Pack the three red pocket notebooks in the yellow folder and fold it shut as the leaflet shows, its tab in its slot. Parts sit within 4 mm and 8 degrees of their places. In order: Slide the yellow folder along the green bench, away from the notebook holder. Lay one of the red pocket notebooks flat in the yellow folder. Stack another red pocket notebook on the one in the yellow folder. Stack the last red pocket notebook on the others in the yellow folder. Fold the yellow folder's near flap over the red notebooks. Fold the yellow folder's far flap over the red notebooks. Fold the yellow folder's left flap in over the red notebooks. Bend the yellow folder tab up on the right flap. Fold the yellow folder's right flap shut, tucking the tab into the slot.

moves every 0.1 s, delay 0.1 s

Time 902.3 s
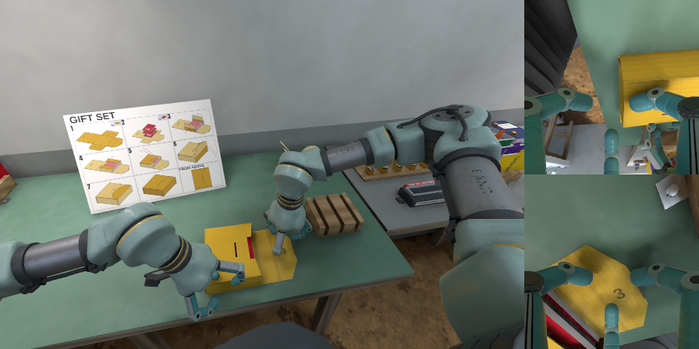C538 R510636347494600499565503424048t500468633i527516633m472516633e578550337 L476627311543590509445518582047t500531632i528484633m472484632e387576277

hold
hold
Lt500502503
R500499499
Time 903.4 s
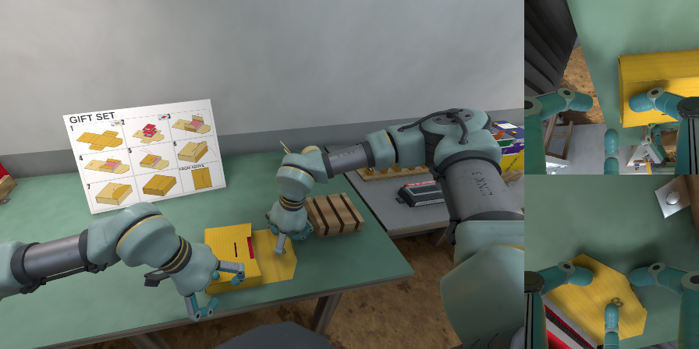C538 R511638348493600499564503424049t500468633i528516633m472516633e579552337 L476627311543590509445518582047t500530632i528484633m472484632e387576277

R495502498
R495501498
R495501498 Lt500502502
R495501498
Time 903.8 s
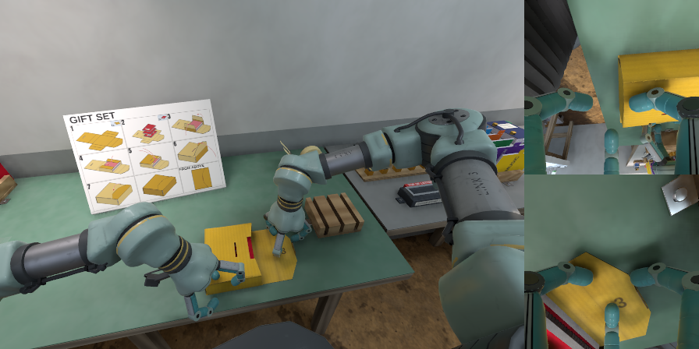C538 R510639348494600499565503424048t500468633i527516632m473516633e578552338 L476627311542590509445518582047t500530632i528484633m472484632e387576277

Ri501500501
R497500499500500501500m500499500
Ri500500502
R499497499499500503500
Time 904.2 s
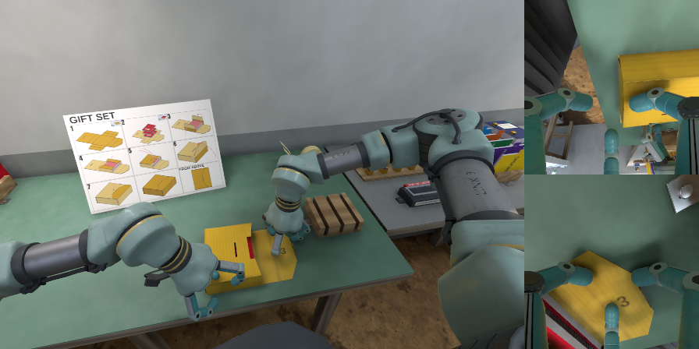C538 R509639348493600499565503424049t500468633i529517632m472516633e577552338 L475627311543590509445518582047t500531632i528484633m472484632e387576277

R500495499499500504500
R500490499499500506500
R500487499499500508500
R499483499499500509500i499499500 L500503497
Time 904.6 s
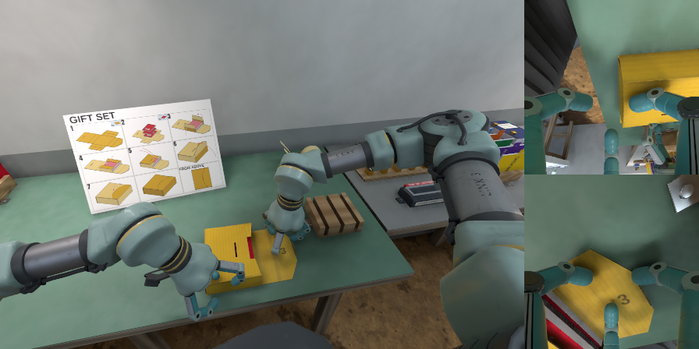C538 R509637348490599498564505424049t500468633i529517634m473515632e579552337 L476627311543590509445518582047t500530632i528484633m472484632e387576277

R499482499499500509500m500501500
R499484499499500508500i498498499
R499487499499500506500
R499491498499500504500i497498498
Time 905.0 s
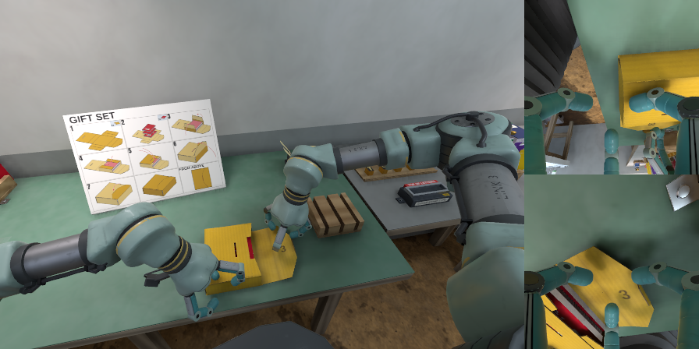C538 R508633348481598497564510424049t500468633i529517634m473516632e584552334 L475627310543590509445518582047t500530632i528484633m472484632e386576277

hold
hold
hold
hold
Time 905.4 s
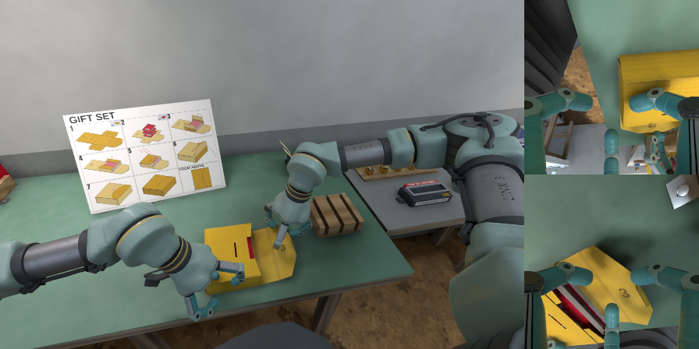C538 R508631347478597496563511423048t500468633i528516633m473516633e586552333 L475627310543590509445518582047t500530632i528484633m472484632e386576277

R498496499500500501500i497499498
R497493499500500502500
R495488498499500503500
R493483497499500504500
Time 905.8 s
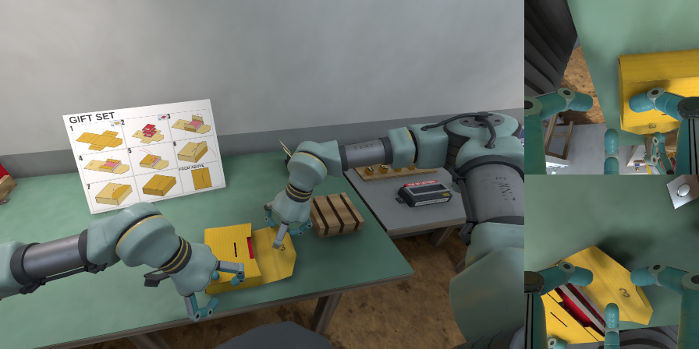C538 R508630347477597496563512423048t500468633i528516632m473516633e586552333 L475627310543590509445518582047t500530632i528484633m472484632e386576277

R490479497499500504500
R488477496
R488480496e492490503
R490484496i497499500
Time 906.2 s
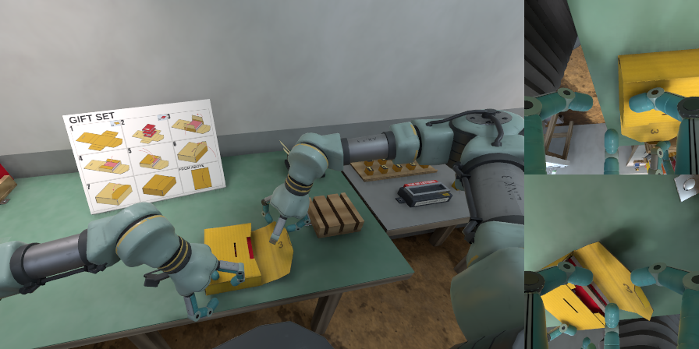C538 R505625347473596495563513423048t500468633i528516632m473516633e587550333 L475627310543590509445518582047t500530632i528484633m472484632e386576277

R493490497
Lt500502503
hold
hold
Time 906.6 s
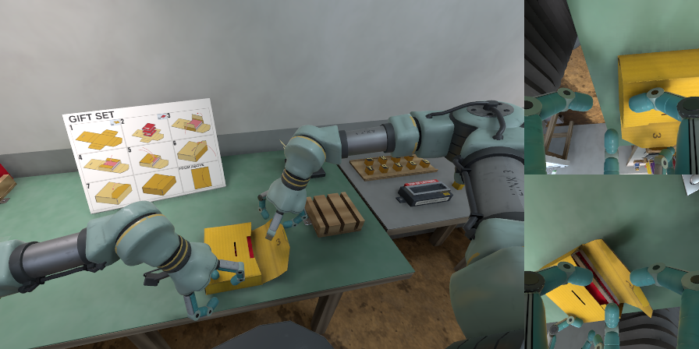C538 R505619347473596495563514423048t500468633i527515632m473516633e587545334 L477624311543590509446518582047t500530632i528484633m472484632e388574278

hold
R497497498i498500501
R494495498
R488490497
R483487496
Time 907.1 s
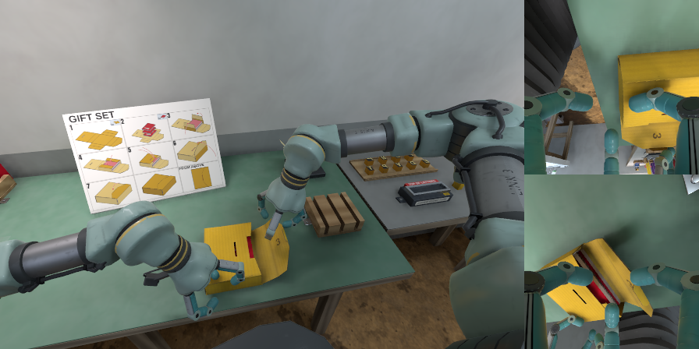C538 R505618347473596495563513423048t500468633i528516633m473516633e587545334 L477624311543590509445518582047t500530632i528484633m472484632e388574278

R477484495
R474484494i499500500 L500502497
R471485494i501500500
R470488493i502501500 L499502497
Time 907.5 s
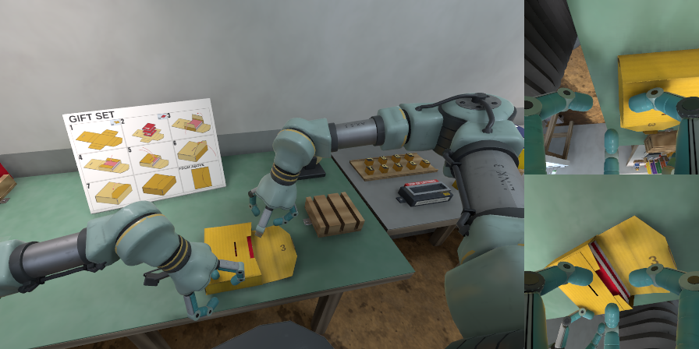C538 R498614346473596495563513423047t500468633i526515633m473516633e583543336 L477624311543590509446518582047t500530632i528484633m472484632e388574278

R470493492500500501500 Lt500503502
R472498492500500502500i501500500 L498502497
R476504490500500503500 L497502497t500503502
R479506489499500505500 L496502497
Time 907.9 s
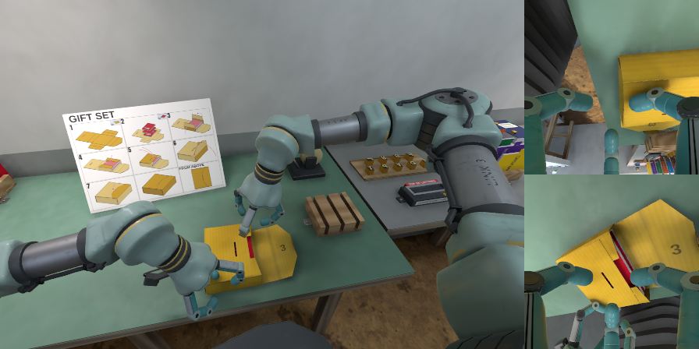C538 R489612344472596495562514423048t500468633i527516633m473516633e575542339 L477624311543590508446518582047t500530633i528484633m472484632e388574278

R482508487499500507500
R484508485498500509500 L497502497
R486508484498500510500
R487507483498500512500
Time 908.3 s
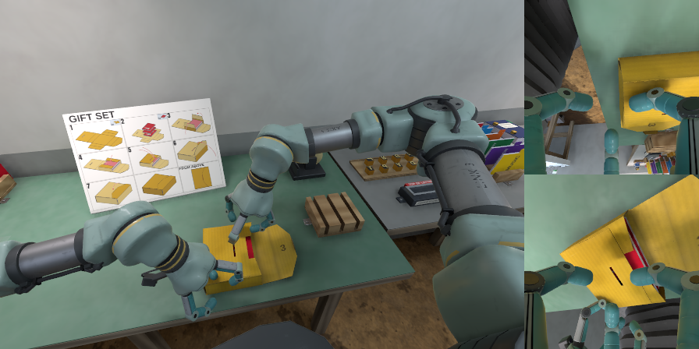C538 R484615341466594494561517423048t500468633i528516633m473516633e573545340 L476624311543590508446518582047t500530633i528484633m472484632e387574277

R489507485498500512500 Lt500503502
R491507487498500512500e511516497
R493506490498500510500e507514498
R493505492499500508500
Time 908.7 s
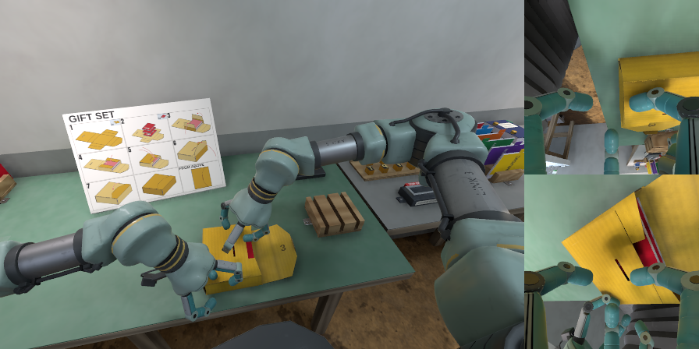C538 R480617337455589492559523423048t500468633i528516633m473516633e575551339 L476624311543590508446518582047t500531633i528484633m472484632e387574277

R493503494
R494503496500500503500
R495503497
R496501498
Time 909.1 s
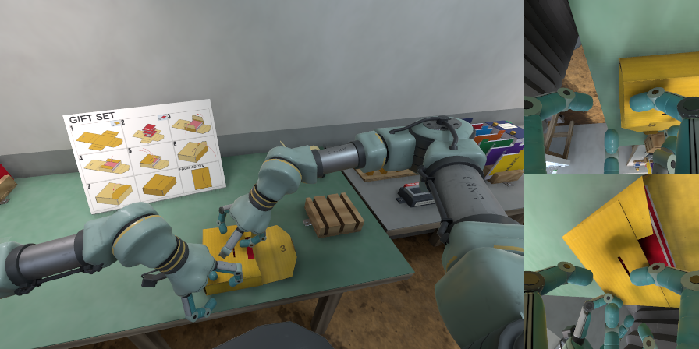C538 R476621334450586491558526423048t500468633i528516633m473516633e575556339 L474627310543590508445518582048t500531633i528484633m472484632e386576276

hold
R498499499
hold
hold
R503497500500500499500
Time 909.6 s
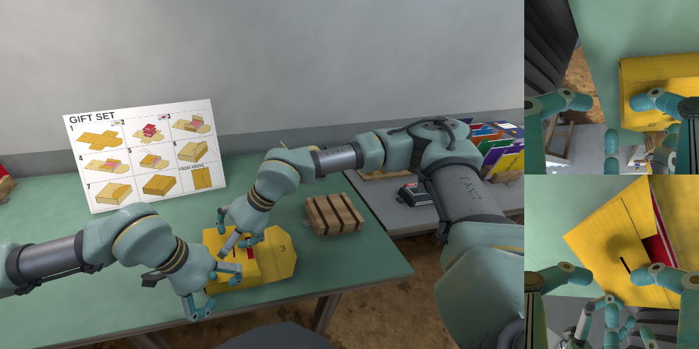C538 R475622334449586491558526423048t500468633i528516633m473516633e574556339 L474627310543590508445518582048t500531633i528484633m472484632e386576276

R509496502500500498500
R522496507501500495500
R535498512502500491500
R548502518503500488500
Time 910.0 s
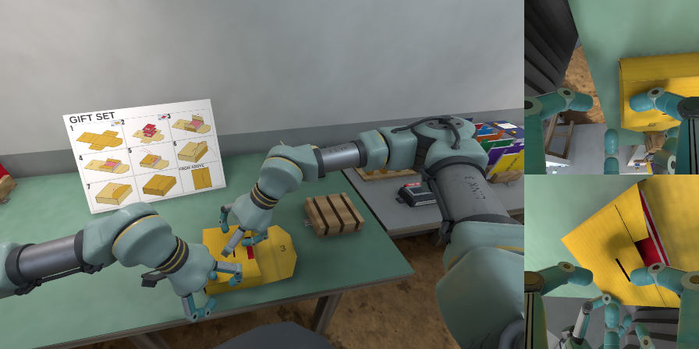C538 R479621335452587491558524423048t500468633i528516633m473516633e575556338 L474627310543590508445518582048t500531633i528484633m472484632e386576276

R556505521503500485500
R561508524503500484500
R561510523502500484500
R554514521502500487500
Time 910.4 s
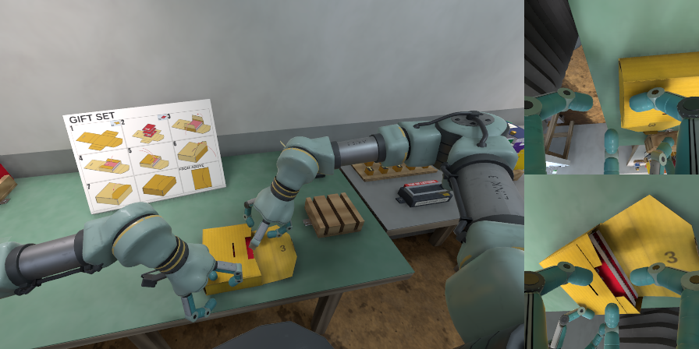C538 R496623342465593494562518423048t500468633i528516633m473516633e583552335 L474627310543590508445518582048t500531633i528484633m472484632e385576276

R544519516501500491500e514499492
R530525510e509506495
R517528506500500499500
R506525502 L499502498
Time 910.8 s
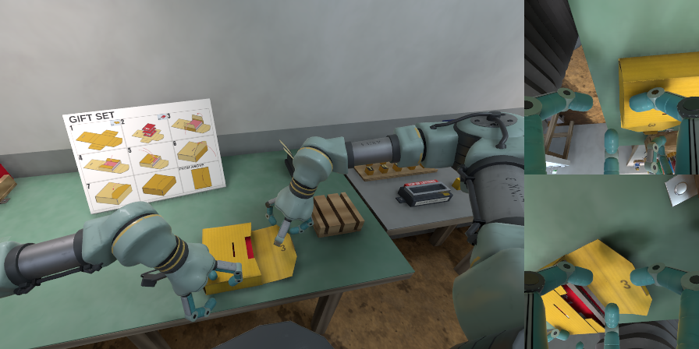C538 R511627348474596495563513423048t500468633i528516633m473516633e591549332 L476625311543590508446518582048t500531633i528484633m472484632e387574277

R499519500
R494511498
R491505497
R488502496
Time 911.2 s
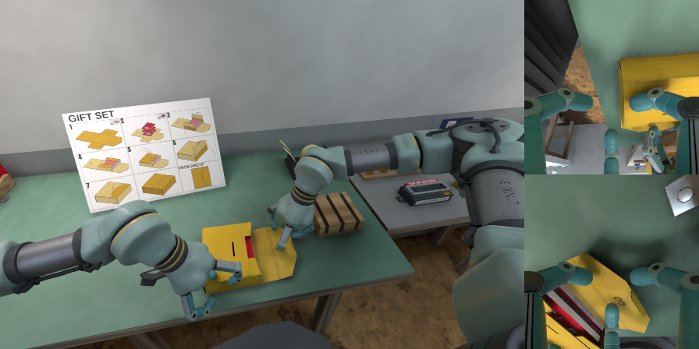C538 R511633348473596494563513423048t500468633i528516633m473516633e591552332 L476624311543590508446518582048t500531632i528484633m472484632e387574277

R486499496
R487498497 Lt500502502
R489495497
R493492498
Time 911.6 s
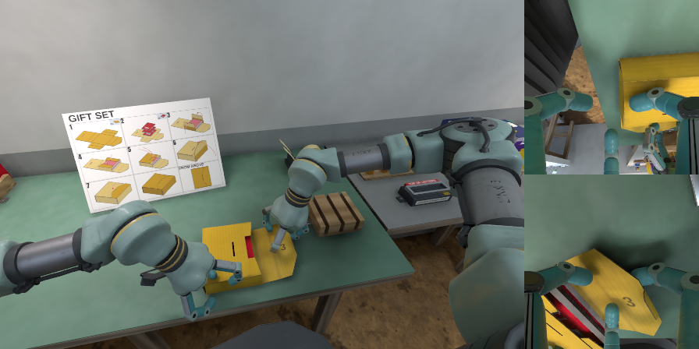C538 R508633348473596495563513423048t500468633i528516633m473516633e588552334 L476624311543590508446518582047t500531632i528484633m472484632e387574277

R495488498
R494482498
R491477497
R486473496
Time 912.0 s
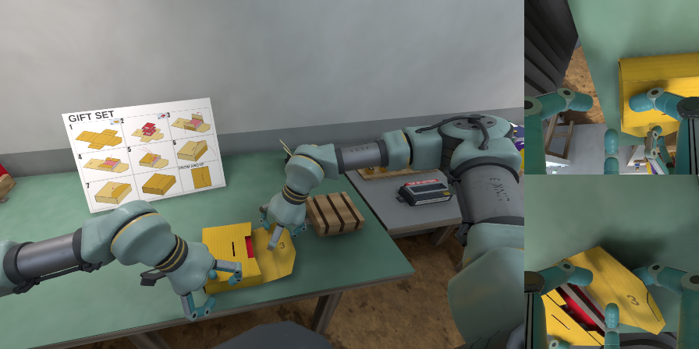C538 R506630348473596495563513423048t500468633i528516633m473516633e587551334 L476624311543590508446518582047t500530632i528484633m472484632e387574277

R481471495
R475471494
R470473493i500500499
R467477492
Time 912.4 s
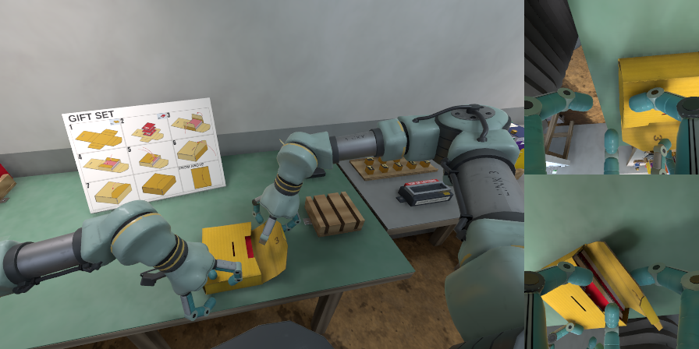C538 R500621347473596495563513423048t500468633i528516633m473516633e584547336 L476624311543590508446518582047t500530632i528484633m472484632e387574277

R466480492500500501500 L500502498
R467484491500500502500
R470487490500500503500e478493507 L501501498t500503503
R474492487499500505500e484498505
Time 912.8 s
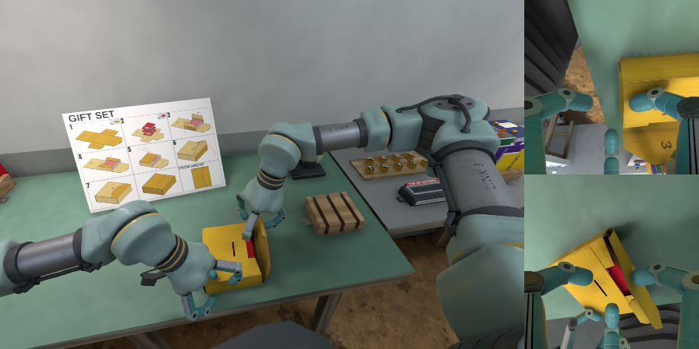C538 R491616344472596495563514423049t500468633i528516633m473516633e576545339 L476624311543590508446518582047t500530632i528484633m472484632e387574277

R477496485499500507500e489505504 L502502498
R481501483498500510500i499500500e498514502 Lt500503502
R484504482498500512500
R488507483498500513500 L501502498t500503502
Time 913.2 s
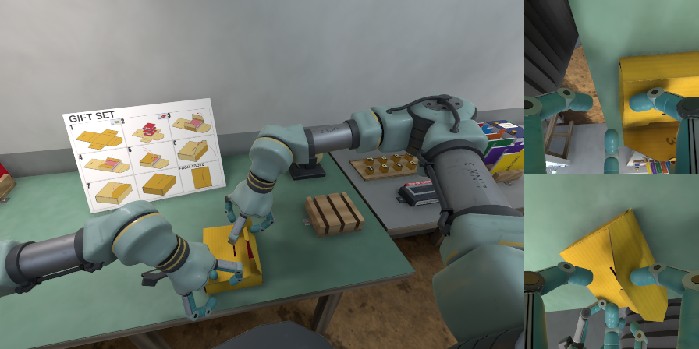C538 R483615340465594494561517423048t500468633i528516632m473516633e573545340 L476624311543590508446518582047t500531633i528484633m472484632e388574277

R490508485498500513500
R491507488498500511500
R492506491498500509500i499500500 Lt500503502
R493505493499500507500
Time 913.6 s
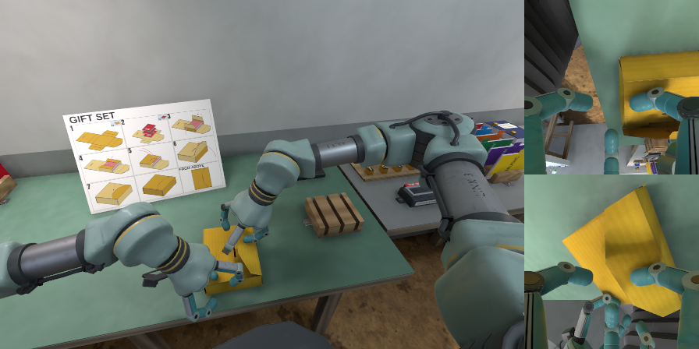C538 R478620336454588491559523423048t500468633i528516632m473516633e574554339 L475627310543590508445518582048t500531633i528484633m472484632e386576276

R493504495i499500500
R494502497
R495501498
Lt500503502
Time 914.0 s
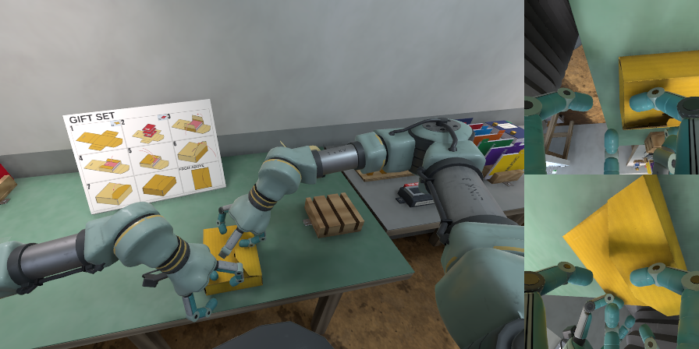C538 R476621334450586491558526423048t500468633i527516632m473516633e575557339 L475627310543590508445518582048t500531633i528484633m472484632e386576276

R498500498i500500501
hold
hold
hold
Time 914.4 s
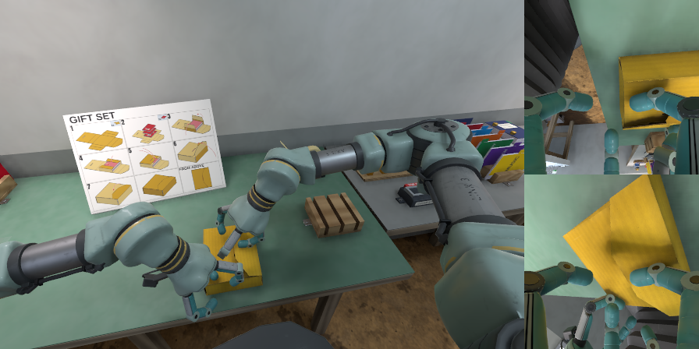C538 R476621334450586491558526423048t500468633i527516633m473516633e574557339 L475627310543590508445518582048t500531633i528484633m472484632e386576276

R500500499500500499500
R500501499500500497500
R500503499501500494500
R500504499502500492500i501501500
R500504499502500491500
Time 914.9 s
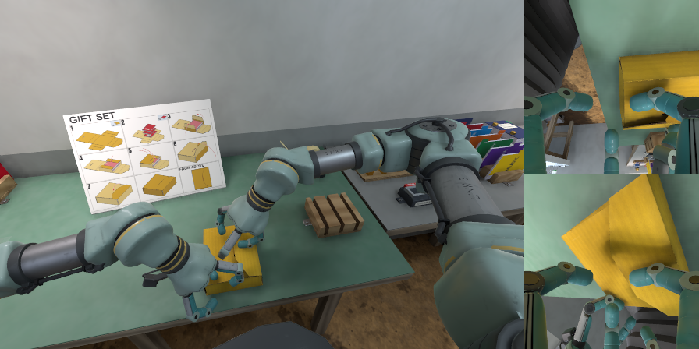C538 R476622334452587491558524423047t500468633i526515633m473516633e573557339 L475627310543590508445518582048t500531633i528484633m472484632e386576276

R501504499502500491500i502501501
R503503499501500493500
R504503500501500495500
R505502500i503502501
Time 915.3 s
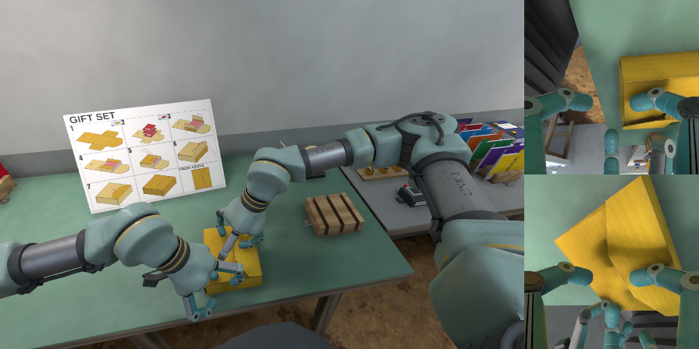C538 R476623334460591493561521423047t500468633i526515632m473516633e569554341 L475627310543590508445518582048t500531633i528484633m472484632e386576276

R504501500
R502500499
R499499499
R497499498
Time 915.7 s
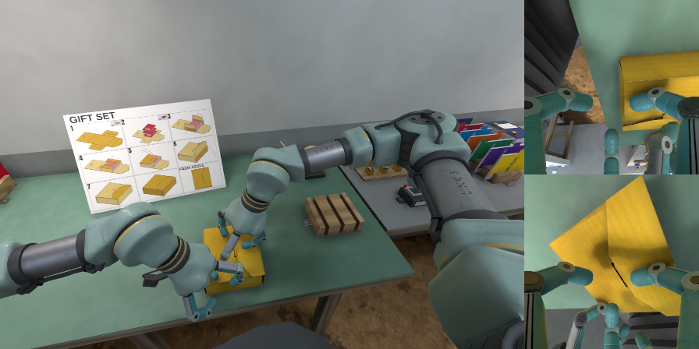C538 R478624335462592493561519423048t500468633i527516632m473516633e568554341 L475627310543590508445518582048t500531633i528484633m472484632e386576276

R494499498i502501501
R493499498500500499500
R493500498500500498500
R494501498501500496500 Lt500502502
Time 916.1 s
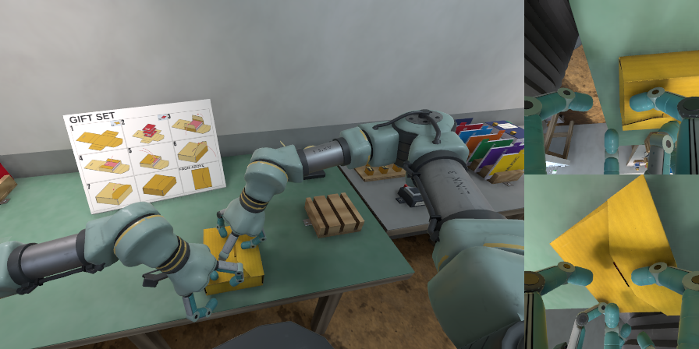C538 R476624334462592493561519423049t500468633i529517633m473516633e567554341 L475627310543590508445518582048t500531633i528484633m472484632e386576276

R496502498501500495500
R497502498502500495500
R497503498501500495500i500499500
R498503498501500496500
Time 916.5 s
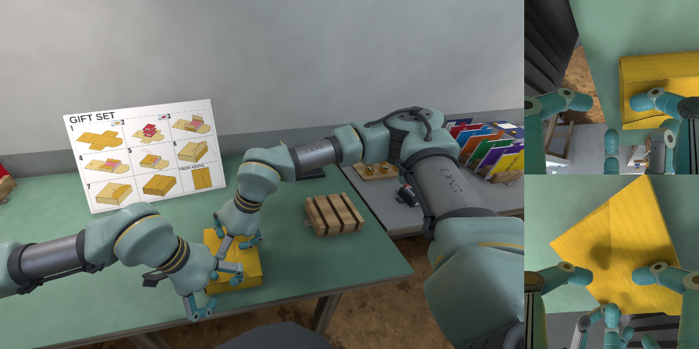C538 R475625334466594494562517423049t500468633i529517633m473516633e563553342 L475627310543590508445518582048t500531633i528484633m472484632e386576276

R498503499i499499500
R499502499
R499500499
R501496499i500500501
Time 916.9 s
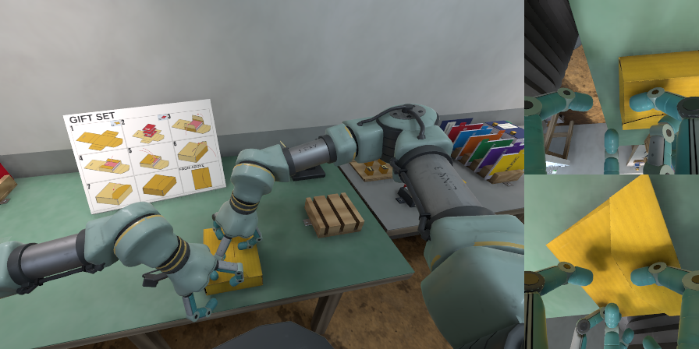C538 R475626334470595494563515424048t500468633i528516632m473516633e561552342 L475627310543590508445518582048t500531633i528484633m472484632e386576276

R502492499
R506488500
R508485501
R509486501
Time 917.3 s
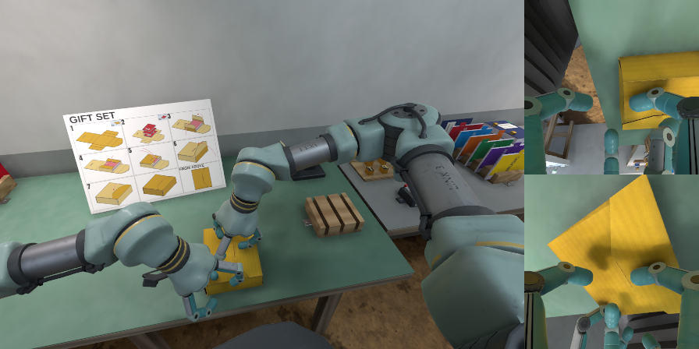C538 R475624334470595494563515423048t500468633i528516633m473516633e561551342 L475627310543590508445518582047t500531633i528484633m472484632e386576276

R508489500
hold
R503495500
R501497499
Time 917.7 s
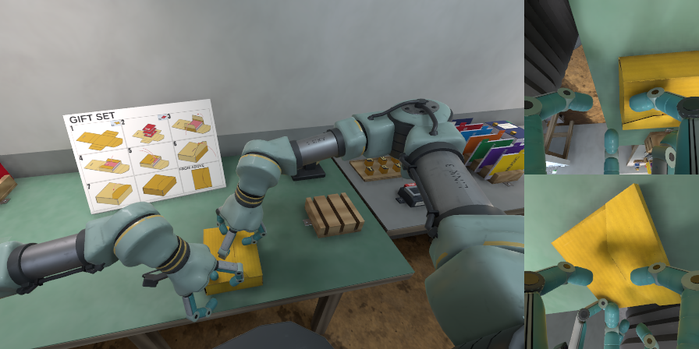C538 R478621334469595494563516424048t500468633i528516633m473516633e564549341 L475627310543590508445518582048t500531633i528484633m472484632e386576276

hold
hold
R504495500 L499499498
R510490501e509493497 L497494498
R520480503e520486493 L489486496
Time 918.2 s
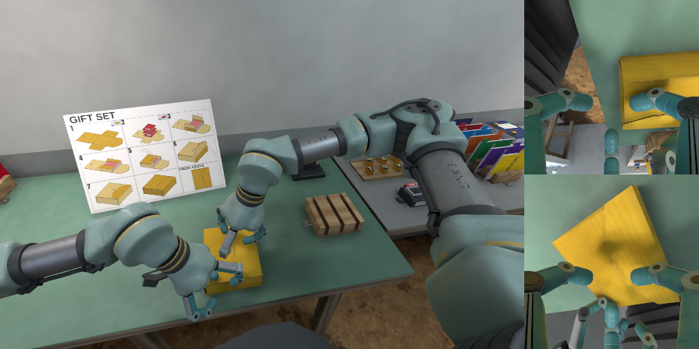C538 R478620334469595494563516424048t500468633i528516633m473516633e565549341 L475627310543590508445518582048t500531633i528484633m472484632e386576276

R529472504 L480476495
R537465505 L468465493t500500499
R542461505 L459458491t500499498
R541462505 L453456490
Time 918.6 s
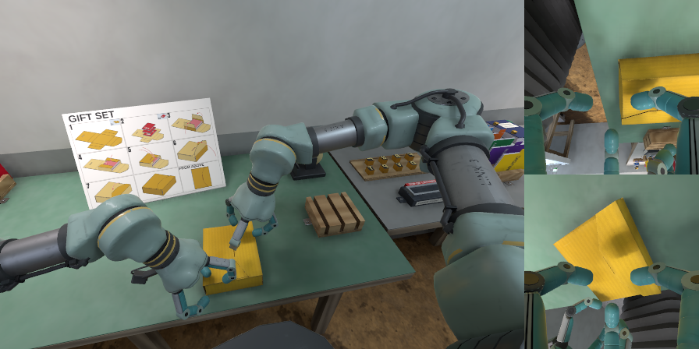C538 R487611337469595495562516423048t500468633i528516633m473516633e574542338 L472619310543590507446519582049t500533635i528484633m472484632e384570275

R538465505 L453457489
R529472504 L460464491
R520480503 L469472493
R511488501 L481483495
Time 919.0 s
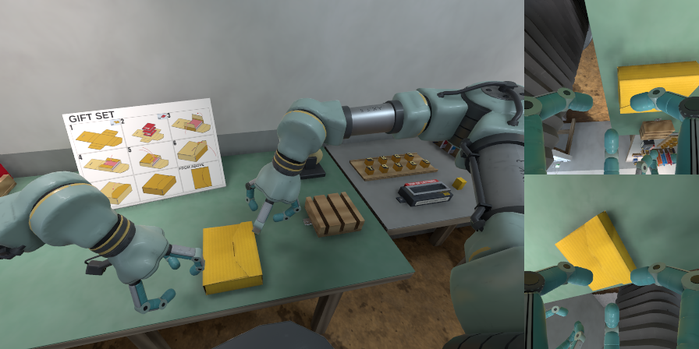C538 R499601339469595495562516423048t500468633i528516633m473516633e587537333 L458606308543590508445519582048t500532633i528484633m472484632e374561266

hold
hold
hold
hold
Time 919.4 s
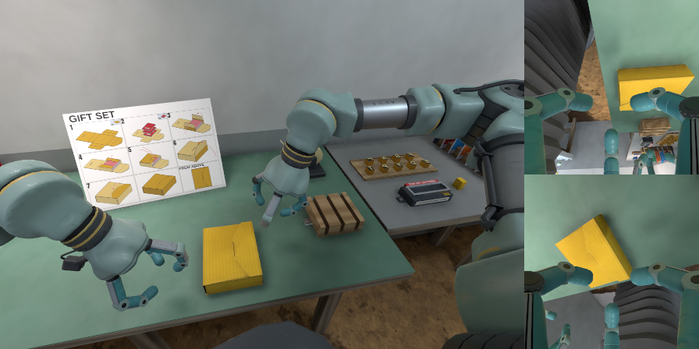C538 R502598339469595495562516423048t500468633i528516633m473516633e589537331 L454602307543590507446519582048t500532633i528484633m472484632e371559262

hold
hold
hold
hold
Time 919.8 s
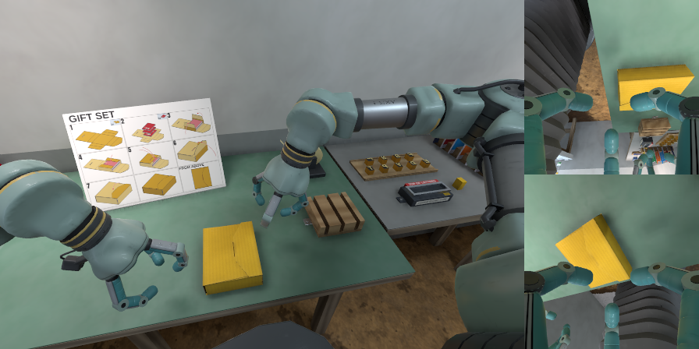C538 R502598339470595495562516423048t500468633i528516633m473516633e589536331 L453602307543590507446519582048t500532633i528484633m472484632e371559262

hold
hold
hold
hold
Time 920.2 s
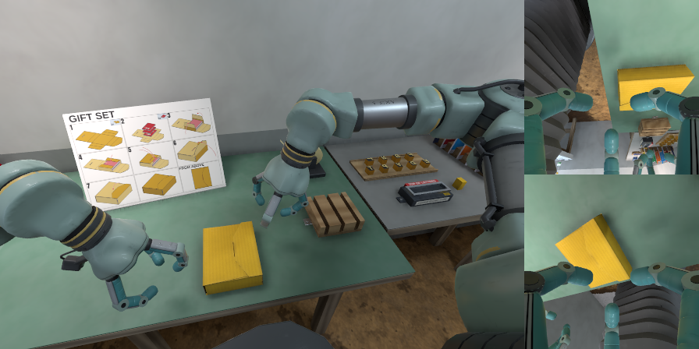C538 R502598339470595495562516423048t500468633i528516633m473516633e589536331 L454602307543590507446519582048t500532633i528484633m472484632e371559262

done
